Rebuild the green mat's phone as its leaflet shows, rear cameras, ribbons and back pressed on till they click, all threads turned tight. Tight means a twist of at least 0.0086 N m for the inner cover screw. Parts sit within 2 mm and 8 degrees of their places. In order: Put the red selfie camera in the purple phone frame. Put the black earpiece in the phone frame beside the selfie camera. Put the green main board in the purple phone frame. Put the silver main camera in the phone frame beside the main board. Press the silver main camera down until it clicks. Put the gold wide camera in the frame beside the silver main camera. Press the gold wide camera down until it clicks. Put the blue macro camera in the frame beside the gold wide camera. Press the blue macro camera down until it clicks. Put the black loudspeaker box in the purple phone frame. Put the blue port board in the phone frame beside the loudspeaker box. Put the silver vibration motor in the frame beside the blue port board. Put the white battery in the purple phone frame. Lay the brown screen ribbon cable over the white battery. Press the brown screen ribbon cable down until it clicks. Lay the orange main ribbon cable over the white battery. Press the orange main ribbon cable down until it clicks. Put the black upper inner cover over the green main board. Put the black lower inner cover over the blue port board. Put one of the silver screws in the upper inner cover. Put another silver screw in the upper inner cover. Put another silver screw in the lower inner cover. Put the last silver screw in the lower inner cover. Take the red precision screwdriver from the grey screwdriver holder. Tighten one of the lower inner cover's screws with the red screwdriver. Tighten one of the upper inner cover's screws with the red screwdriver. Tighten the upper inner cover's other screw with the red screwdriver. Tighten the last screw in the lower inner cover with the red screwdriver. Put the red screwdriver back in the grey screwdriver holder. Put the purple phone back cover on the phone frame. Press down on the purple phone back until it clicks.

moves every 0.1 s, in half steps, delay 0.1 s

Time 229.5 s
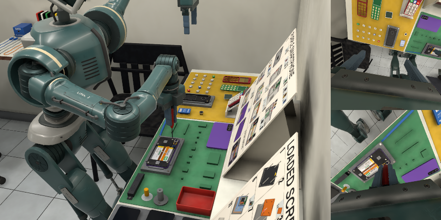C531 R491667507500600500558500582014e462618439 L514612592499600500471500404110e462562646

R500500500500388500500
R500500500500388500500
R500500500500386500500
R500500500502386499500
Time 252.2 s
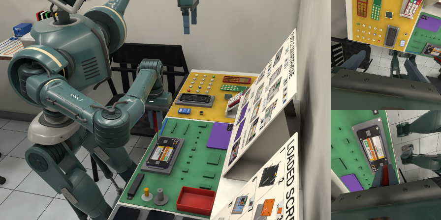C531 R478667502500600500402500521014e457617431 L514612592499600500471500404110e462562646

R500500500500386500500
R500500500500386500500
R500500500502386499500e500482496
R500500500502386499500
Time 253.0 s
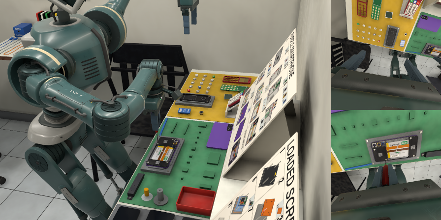C531 R478667502500600500489500401014e457612430 L514612592499600500471500404110e462562646

R500506500500432500500
R500510500
R500508500
hold
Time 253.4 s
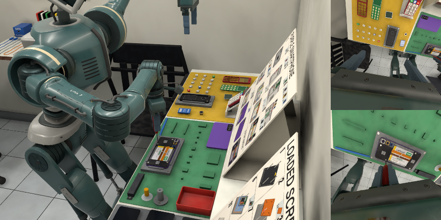C531 R478668502500600500529500404014e457612430 L514612592499600500471500404110e462562646

hold
R500504500500508500500
R500504500500546500500
R500504500500588500500
R500502500500610500500
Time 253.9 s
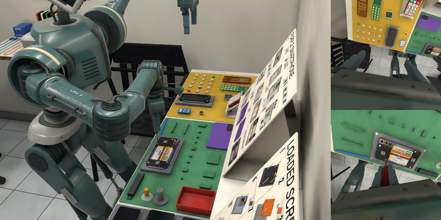C531 R478668502500600500516500401014e457612430 L514612592499600500471500404110e462562646

R500502500500616500500
R500502500500616500500
R500502500500616500500
R500502500500616500500
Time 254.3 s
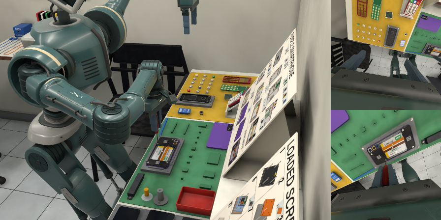C531 R478668502500600500439500420014e457614431 L514612592499600500471500404110e462562646

R500502500500614500500
R500502500500616500500
R500502500500616500500
R500502500500616500500
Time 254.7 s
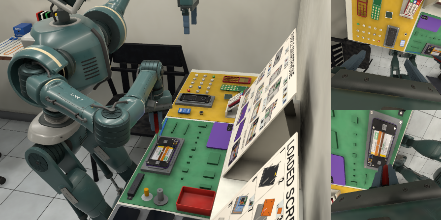C531 R478668502500600500400500491014e457617431 L514612592499600500471500404110e462562646

R500502500500616500500e498508501
R500502500500616500500
R500502500500616500500
R500502500500614500500
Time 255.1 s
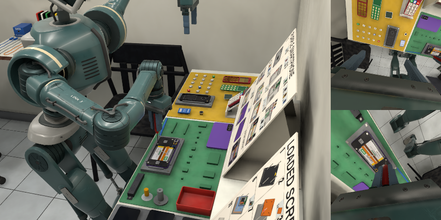C531 R478668502500600500428500569014e456619431 L514612592499600500471500404110e462562646

R500502500500614500500
R500502500500614500500
R500502500500614500500
R500502500500614500500
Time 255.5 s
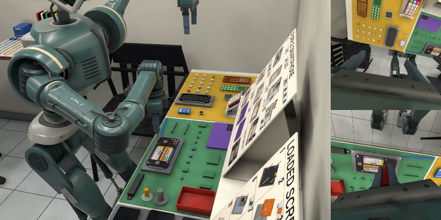C531 R478668502500600500503500600014e456622431 L514612592499600500471500404110e462562646

R500502500500614500500e499510503
R500502500501614502500
R500502500501616502500
R500502500498616501500
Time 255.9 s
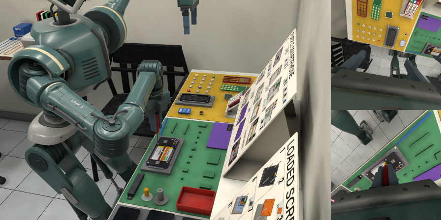C531 R478668502500600500576500565014e455625431 L514612592499600500471500404110e462563646

R501502502498606501500
R500496500500566500500
R500492500500518500500
R500492500500458500500
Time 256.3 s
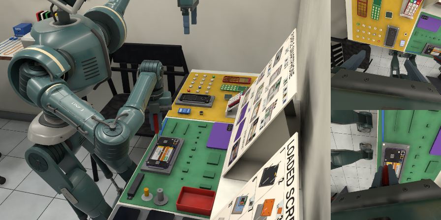C531 R478668502500600500600500500014e455628432 L514612592499600500471500404110e462563646

R501496502500412500500
R500500500500390500500
R500500500502386499500
R500500500502386499500
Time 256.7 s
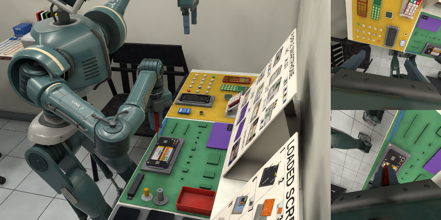C531 R478667502500600500587500550014e456625432 L514612592499600500471500404110e462562646

R500500500500386500500
R500500500500388500500
R500498500502388499500
R500500500502386499500
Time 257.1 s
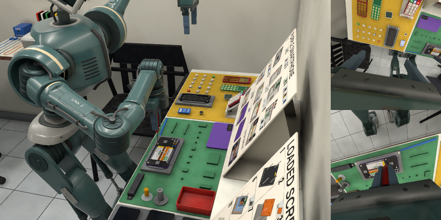C531 R478667502500600500522500598014e456622431 L514612592499600500471500404110e462562646

R500500500500386500500
R500500500499386498500
R500500500500388500500
R500500500500388500500
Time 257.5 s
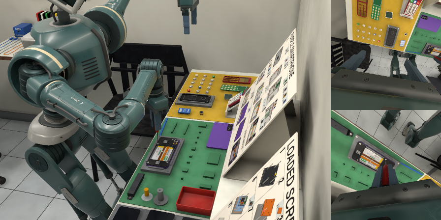C531 R478667502500600500442500582014e456620431 L514612592499600500471500404110e462562646

R500500500502386499500
R500500500502386499500
R499500498500386500500
R500500500500386500500e503484501
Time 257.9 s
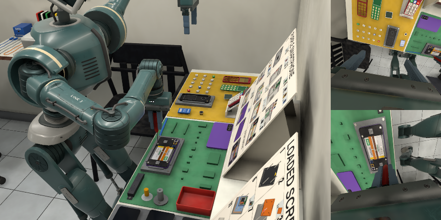C531 R478667502500600500401500512014e456618431 L514612592499600500471500404110e462562646

R500500500500386500500
R500500500500388500500
R500500500500388500500
R500498500500386500500
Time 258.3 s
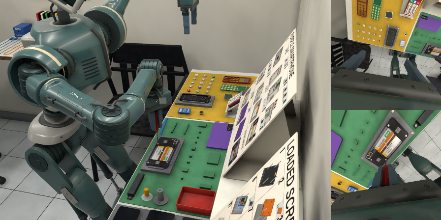C531 R478667502500600500424500435014e457615430 L514612592499600500471500404110e462562646

R500498500500386500500
R500500500500386500500
R500500500500388500500
R500500500500386500500
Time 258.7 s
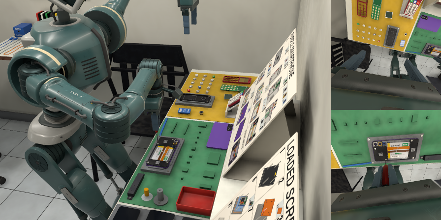C531 R478667502500600500497500400014e457613430 L514612592499600500471500404110e462562646

R500500500500388500500
R500500500500388500500
R500500500500394500500
R500506500500432500500
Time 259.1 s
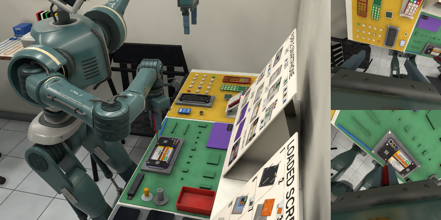C531 R478667502500600500572500430014e457612430 L514612592499600500471500404110e462562646

R500510500
R500508500500496500500
hold
hold
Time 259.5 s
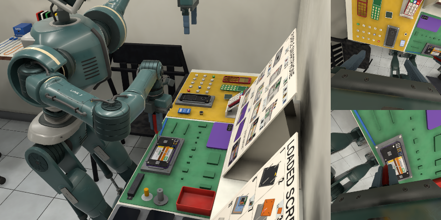C531 R478668502500600500589500455014e457612430 L514612592499600500471500404110e462562646

hold
R500504500500546500500
R500504500500590500500
R500504500500610500500e499504498
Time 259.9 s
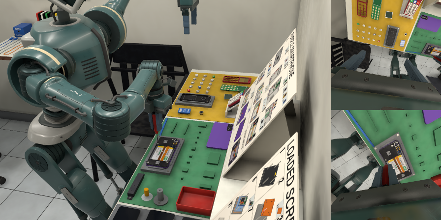C531 R478668502500600500578500437014e457612431 L514612592499600500471500404110e462562646

R500504500500612500500
R500504500500612500500
R500504500502612499500
R500502500502612499500
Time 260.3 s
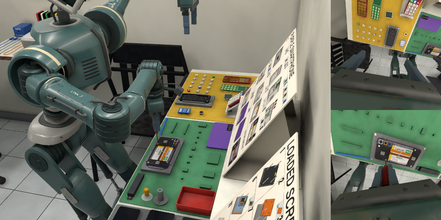C531 R478668502500600499509500400014e457613431 L514612592499600500471500404110e462563646

R500502500501612502500
R500502500501612502500
R500502500500614500500
R500502500500612500500
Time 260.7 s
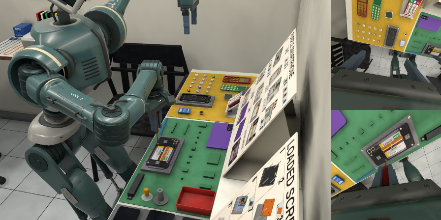C531 R478668502500600500434500425014e457616431 L514612592499600500471500404110e462562646

R500502500500614500500
R500502500500612500500
R500502500500612500500
R500502500500610500500
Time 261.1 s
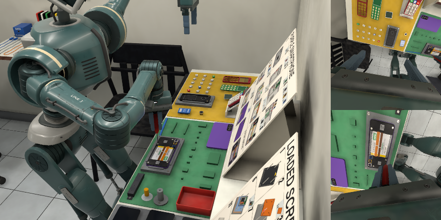C531 R478668502500600500400500497014e456618431 L514612592499600500471500404110e462562646

R500502500500610500500
R500502500500612500500
R500502500500610500500
R500502500500588500500
